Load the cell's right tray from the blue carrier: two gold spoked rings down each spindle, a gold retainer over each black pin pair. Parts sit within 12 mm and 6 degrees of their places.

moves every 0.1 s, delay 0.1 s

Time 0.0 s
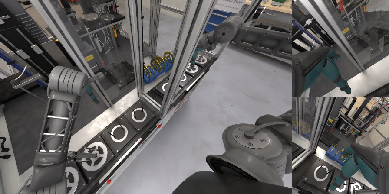C558 R558590368500600500431500572096t515488623i521606624m504606625r487607622e637538285 L432600318500600500570500429096t515512623i521394624m504394625r487393622e429598224

hold
R500498500 L500498500
R500493500e500493500 L500493500e500493500
R500487500e500486500 L500487500e500486500
R500481500e500480500 L500481500e500481500
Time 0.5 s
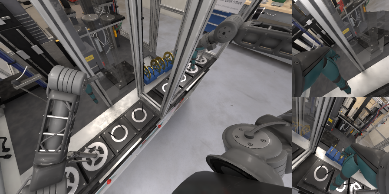C558 R558589368500600500431500572096t515488623i521606624m504606625r487607622e637538285 L432599318500600500570500429096t515512623i521394624m504394625r487393622e429598225

R500476500e500479500 L500477500e500478501
R500473500e500479500 L500473500e500475502
R500476500e500479500 L500475500e500477501
R500479500e500479500 L500479500e500479500
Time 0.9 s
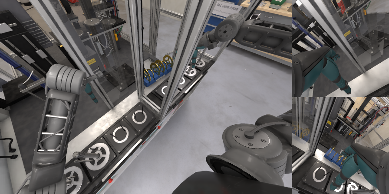C558 R556589367500600500431500572096t515488623i521606624m504606625r487607622e635540285 L430599317500600500570500429096t515512623i521394624m504394625r487393622e426599224

R500480500e500479500 L500480500e500480500
R500480500e500480500 L500480500e500480500
R500481500e500480500 L500481500e500480500
R500481500e500480500 L500481500e500480500
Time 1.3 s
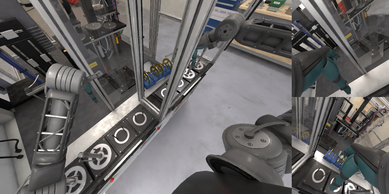C558 R557589368500600500431500572096t515488623i521606624m504606625r487607622e636539286 L431599319500600500570500429096t515512623i521394624m504394625r487393622e428598225

R500481500e500480500 L500481500e500481500
R500480500e500481500 L500480500e500480500
R500480500e500480500 L500480500e500480500
R500480500e500480500 L500480500e500480500
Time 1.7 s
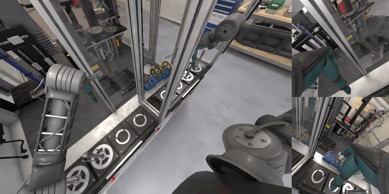C558 R557589367500600500431500573096t515488623i521606624m504606625r487607622e635540284 L430599318500600500570500428096t515512623i521394624m504394625r487393622e426599225

R500481500e500480500 L500481500e500481500
R500484500e500480500 L500484500e500482499
R500490500e500483501 L500489500e500486498
R500496500
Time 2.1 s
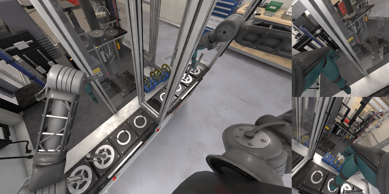C558 R553591369500600500431500572096t515488623i521606624m504606625r487607622e631540287 L426601320500600500570500429096t515512623i521394624m504394625r487393622e422600227

hold
hold
hold
hold
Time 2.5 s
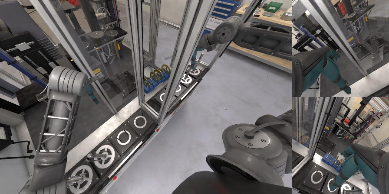C558 R554594368500600500430500572096t515488623i521606624m504606625r487607622e633541287 L428604318500600500571500429096t515512623i521394624m504394625r487393622e425601225

R493507503498497499500t500506501i500494501m500493500r500493500 L512514488502500501500e495512488
R486516507497495497500t500512501i500488501m500488500r500488500 L525529476505499502500e494527477
R484521508497494496500i500486501m500488500r500488500 L529537470506499503500e496534472
R485520509497493496500t500513500i500488500m500488500r500488500 L528535470506499503500
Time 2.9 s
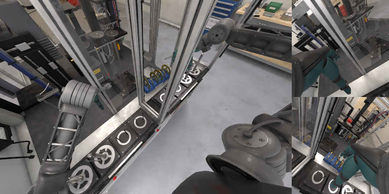C558 R550598370503600497427504568086t515496624i521596626m504598625r488598622e632543292 L434612312497600505571505430096t515512623i521394624m504394625r487393622e423607220

R484519509496493496500t500512500i500489500m500488500r500488500 L526534469506499503500
R484519508496494496500t500513500i500489500m500488500r500488500 L526534468505499502500
R484520508497494496500t500513500i500489500m500488500r500488500 L525533466505499502500
R485520509497493497500t500511500i500488500m500488500r500488500 L524533465506498503500
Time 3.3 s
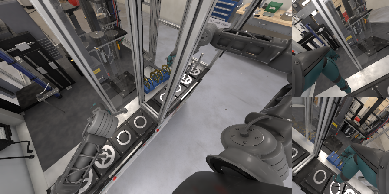C558 R544607374510599492421513560057t515511624i521582626m504583625r488583622e627551303 L446626299493599514572515432096t515512623i521394624m504394625r487393622e423621207

R485520508497493497500t500510500i500490500m500489500r500489500 L522533464506498503500e500519466
R485520508497494496500t500503500i500494500m500495500r500495500 L521532463506499503500e499516465
R484520509497494496500t500502500i500497500m500496500r500497500 L519531462506499503500e500515463
R485520509496494496500t500499500m500499500 L519531461506499503500e501513461
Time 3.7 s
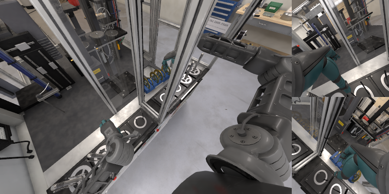C558 R537616377516598488416520551036t515520624i521571626m504572625r488572622e621563314 L455640284487596524572526435096t515512623i521394624m504394625r487393622e424630192

R486520508497494496500t500505499i500496499m500497499 L517530459507499503500e501510460
R485521508497494496500t500503500i500500499m500499500 L515529458507499503500e501507459
R485521508497493496500t500507499i500497499m500498499 L513529456507498503500e501504459
R485520508497493497500t500500501i500502500m500501500 L511527455507498503500e501501459
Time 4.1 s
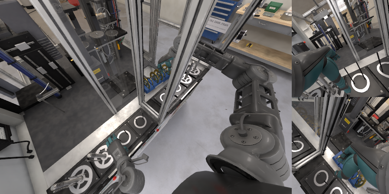C558 R531625381523596484413527542031t515523624i521569625m504570625r488571622e611579321 L462653266482592534572536440096t515512623i521394624m504394625r487393622e424634174

R486521508497494497500 L509526454507499503500e501497458
R486522508497494496500i500502501 L507525453507499504500e500494459
R485521508497494496500t500499500 L505524453507498504500e500492461
R486521508497494496500 L503523452507498503500e500490463
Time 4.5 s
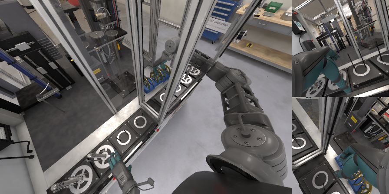C558 R525634384529594482411534532033t515523625i521570625m504571625r488571622e599590326 L466664246476587543570546446096t515512623i521394624m504394625r487393622e424633156

R487522508497494496500 L501521451507499503500
R486522507497493496500 L499519451507499504500
R486522507497493496500 L497518450507498504500
R486522508497494497500 L495517450507498504500
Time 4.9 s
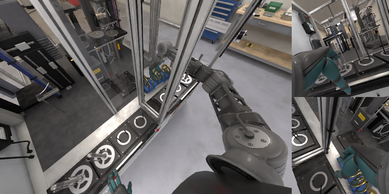C558 R519643387536591480411540521033t515523625i521570626m504571625r488571622e587596330 L466672225470580552569556453096t515512623i521394624m504394625r487393622e424628140

R487522508497494497500 L493515449506498503500e498483477
R487520507497494497500 L492513453506499503500
R492512504498496498500 L494508472504499502500
R498504502500499499500 L498503490
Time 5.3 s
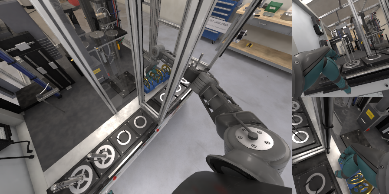C558 R514652390542588479411545511033t515523625i521570626m504571625r488571622e573599331 L463678205466573559566563460096t515512623i521394624m504394625r487393622e424621129

hold
hold
hold
hold
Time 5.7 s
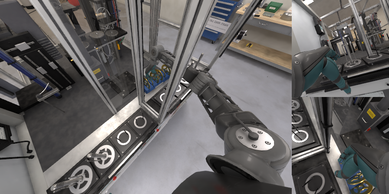C558 R514652390543588479412545511033t515523625i521570626m504571625r488571622e571599331 L463678204465573559567563461096t515512623i521394624m504394625r487393622e424620128

R500500500 B500498500
B500491502
B500482504
B501472506
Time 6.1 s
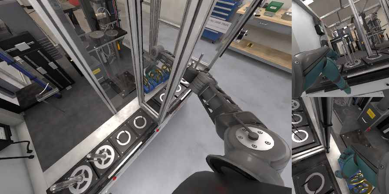C558 R515649388542588479412545512033t515523625i521570626m504571625r488571622e572596328 L463675202466573559566563460096t515512623i521394624m504394625r487393622e424617126

B501463507
B500455509
B500448511
B500441512
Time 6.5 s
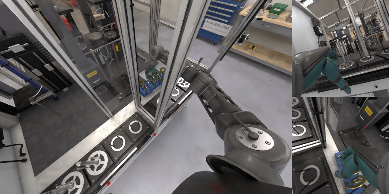C557 R516650395543588479412545511033t515523625i521570626m504571625r488571622e572597334 L466676209465573559567563461096t515512623i521394624m504394625r487393622e425618131

B500437513
B499434513
B498432514
B497431514
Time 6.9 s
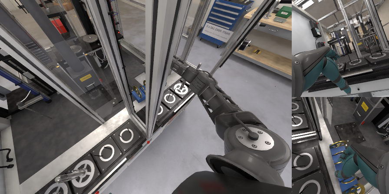C558 R522652387542588479412545512033t515523625i521570626m504571625r488571622e577599325 L469678201466573559566563460096t515512623i521394624m504394625r487393622e427620123

B496431514
B496434514
B496438513
B495442512
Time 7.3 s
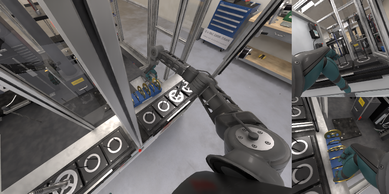C558 R518650391543588479412545511033t515523625i521570626m504571625r488571622e573597330 L467676205465573559567563461096t515512623i521394624m504394625r487393622e425618127

B495448510
B496456509
B496464507
B497472506
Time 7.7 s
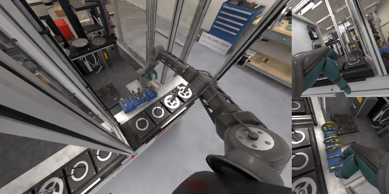C557 R519651394543588479412545511033t515523625i521570626m504571625r488571622e575598333 L468677208465573559567563461096t515512623i521394624m504394625r487393622e427619131

B498481504
B499491502
hold
B500500500
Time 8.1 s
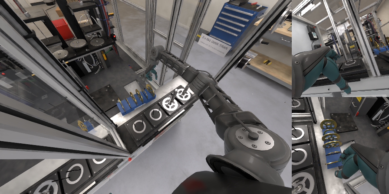C558 R516651390543588479412545511033t515523625i521570626m504571625r488571622e573598331 L466677204465573559567563461096t515512623i521394624m504394625r487393622e427619127

B499499500
B499497501
B500495501
B500494501
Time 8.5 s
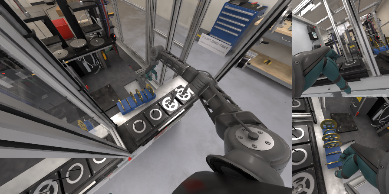C558 R516651390543588479412545511033t515523625i521570626m504571625r488571622e574598331 L466677204465573559567563461096t515512623i521394624m504394625r487393622e427618127

B499494501
B499494501
B499493502
B499492502
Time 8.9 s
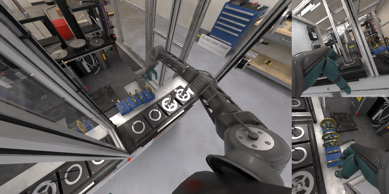C558 R514651391542588479412545511033t515523625i521570626m504571625r488571622e571598332 L463677205465573559567563460096t515512623i521394624m504394625r487393622e423618129

B499492502
B499491501
B498490502
B498490502
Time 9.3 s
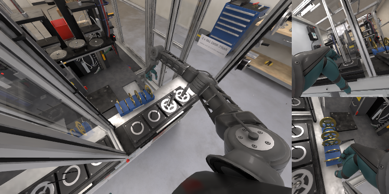C558 R519656392543588480411545510033t515523625i521570626m504571625r488571622e576602334 L469681206465573558567563461096t515512623i521394624m504394625r487393622e431623129

B499490502
B499490502
B498490502
B498489502
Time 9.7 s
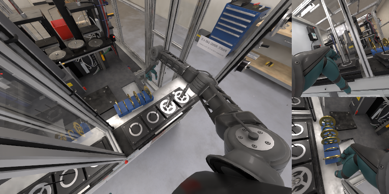C557 R514651391542588479412545512033t515523625i521570626m504571625r488571622e570598331 L461677205466573559566563460096t515512623i521394624m504394625r487393622e421619129

B499489502
B499489503
B498490502
B498490502
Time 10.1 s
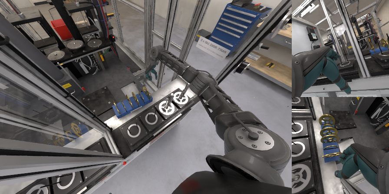C557 R513652390542588479412545512033t515523625i521570626m504571625r488571622e569599330 L460678204466573559566563460096t515512623i521394624m504394625r487393622e420620128

B499490502
B499490502
B498491502
B498492502
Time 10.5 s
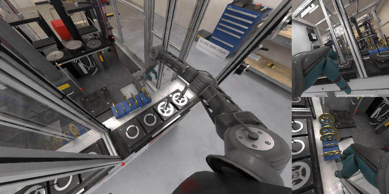C558 R517650393542588479412545512033t515523625i521570626m504571625r488571622e573597333 L464676208466573559566563460096t515512623i521394624m504394625r487393622e423618132

B499492502
B499493501
B499493501
B499494501
